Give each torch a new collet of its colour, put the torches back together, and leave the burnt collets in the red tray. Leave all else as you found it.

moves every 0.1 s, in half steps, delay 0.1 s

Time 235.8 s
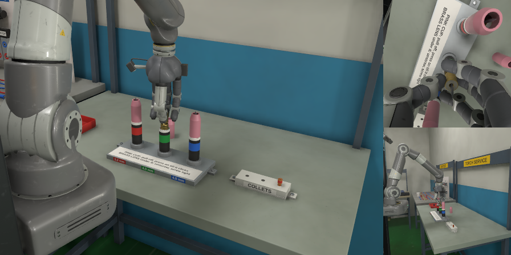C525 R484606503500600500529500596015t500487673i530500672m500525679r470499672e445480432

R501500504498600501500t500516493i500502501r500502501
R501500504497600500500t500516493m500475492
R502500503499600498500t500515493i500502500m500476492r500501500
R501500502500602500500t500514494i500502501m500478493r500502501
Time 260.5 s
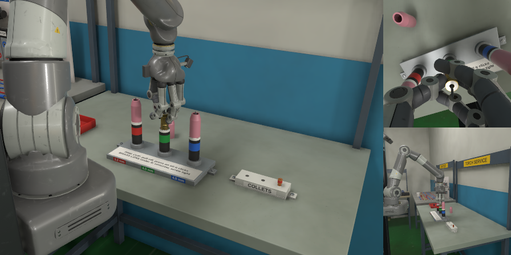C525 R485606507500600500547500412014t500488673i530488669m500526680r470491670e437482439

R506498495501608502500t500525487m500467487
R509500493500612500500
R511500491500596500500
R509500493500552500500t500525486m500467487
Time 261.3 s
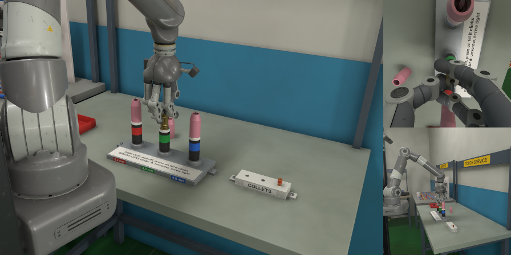C525 R485606507500600500456500410013t500489673i530488669m500525680r470491670e432484443

Rt500503499m500496499
R508500488t500499500i500501500m500501500r500501500
R506500485500502500500t500498499i500503500m500502499r500503500
R503492485t500498499i500505501m500503500r500505501
R500472490500502500500t500496500i500512503m500505500r500512503
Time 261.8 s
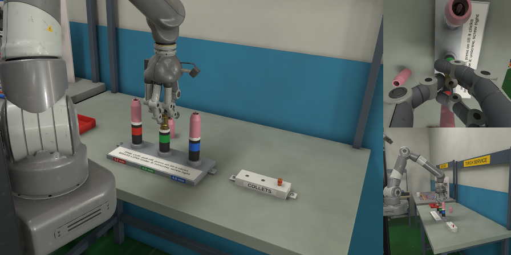C525 R486606506500600500455500410020t500483674i530490669m500527679r470492670e432483441

R498450497t500485500i500525505m500511499r500527506
R497430502t500479500i500530506m500511498r500525505
R500430516500498500500t500484501i500526506m500506499r500526505
R502450544500494500500t500494501i500519504m500499500r500517503
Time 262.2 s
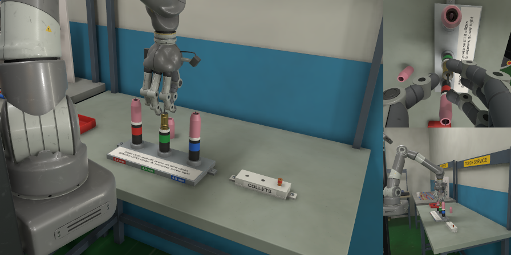C525 R485594506500600501455501411047t500467675i530517675m500537678r470518675e434480433

R503478572498488501500t500500501i500512502m500495500r500511502
R503510597497478500500
R504538604500472500500
R503566597502470499500
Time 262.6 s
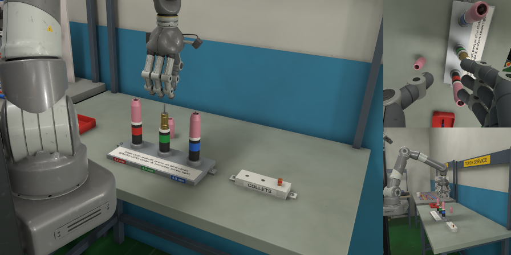C525 R486590520500600500464500407046t500465676i530531678m500534678r470531678e431485446

R505584583503472500500m500499500r500501500
R503590569503476500500
R503582552503482500500
R501566530
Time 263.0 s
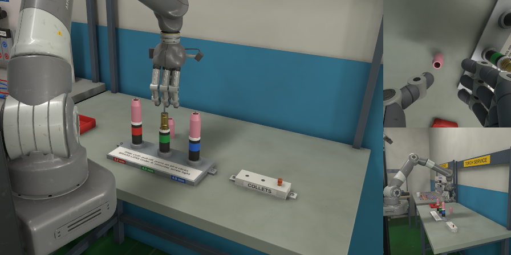C525 R486609540500600499485499401045t500465676i530532678m500533678r470532678e434501469

R500544513
R501520502
hold
hold
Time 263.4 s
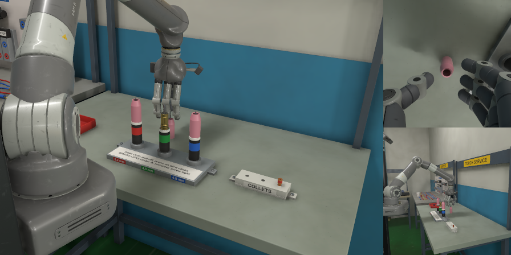C525 R486617543500600500487500401044t500465676i530532678m500533678r470532678e434503472

hold
R500516500
R501536502
R501550502
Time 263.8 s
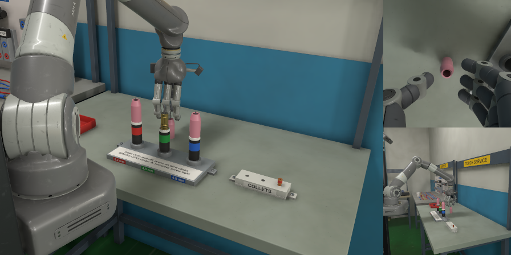C525 R487618543500600500487500401044t500465676i530532678m500533678r470532678e434504472

R500552500
R500546500
R502538499
R500522500
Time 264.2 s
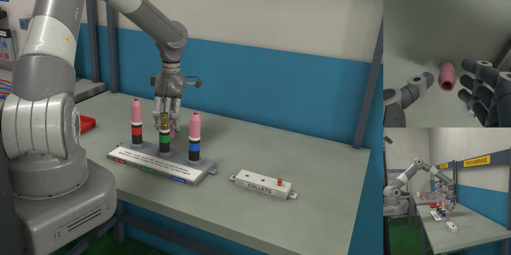C525 R487629543500600500487500401044t500465676i530532678m500533678r470532678e435508477

R499506498
hold
hold
Rt500508500m500496500
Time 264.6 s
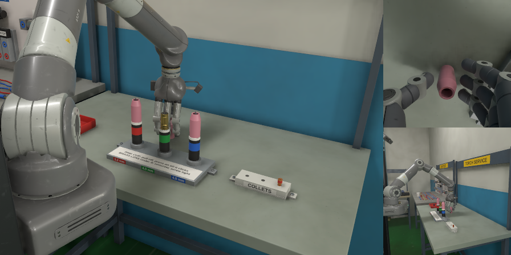C525 R487632543500600500487500401044t500465676i530532678m500533678r470532678e435509478

Rm500497501
Rm500497501
Rm500497501
Rm500497501
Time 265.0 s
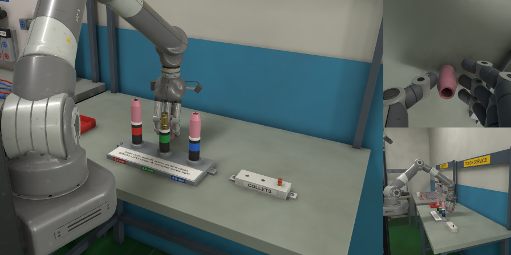C525 R487632543500600500487500401034t500472676i530532678m500529679r470532678e435509478

Rt500501500m500496500
Rm500495500
Rm500495500
Rm500495500
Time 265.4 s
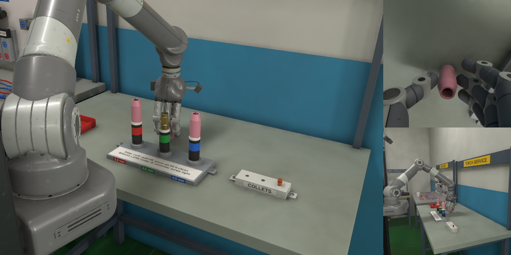C525 R487632543500600500487500401029t500473676i530532678m500525680r470532678e435509478

Rm500494499
Rt500501500
Rt500502500
R500498500t500503499
R500482500t500504499
R500460497t500505498
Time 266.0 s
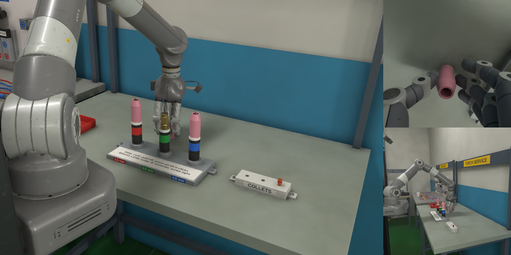C525 R487631543500600500487500401027t500472676i530532678m500523680r470532678e435509477

R500436487
R500416474
R500404462
R497402451
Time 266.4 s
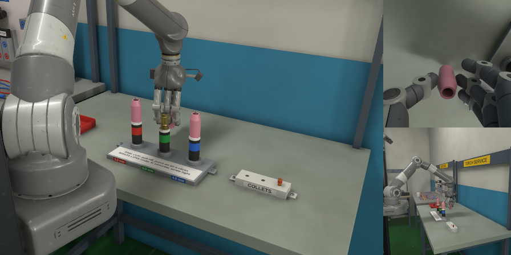C525 R487616539500600501487501401026t500474675i530532678m500523680r470532678e433499467

R498402446
R498402443
R497408436
R497420426
